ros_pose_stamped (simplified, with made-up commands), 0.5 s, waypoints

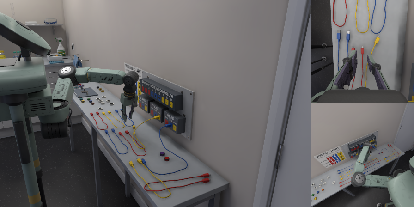R 616 161 117, -2 26 -97, 100 9 0, 28. Base. Camera 212 -1123 678, 39 86 -34, 91 -41 1
pose: {position: {x: 0.6160, y: 0.1611, z: 0.1168}, orientation: {x: -0.667, y: -0.733, z: -0.088, w: 0.096}}
gripper: {position: 0.0280}
base: {forward: 0.0000, left: 0.0000, turn_left: 0.000}

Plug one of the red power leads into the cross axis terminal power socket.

pose: {position: {x: 0.6173, y: 0.1611, z: 0.0213}, orientation: {x: -0.662, y: -0.738, z: -0.087, w: 0.097}}
